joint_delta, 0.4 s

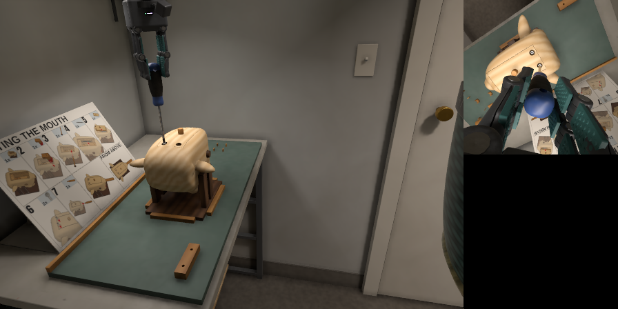R joints 124 45 55 102 -68 -76 -95, 747 -245 1224, -1 1 -100, 61 79 0, 31. Torso joints 814. Base. Camera 293 341 1329, 37 -83 -42, -92 -39 -4

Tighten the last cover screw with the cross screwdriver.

R536475441497529539974469 B500500500
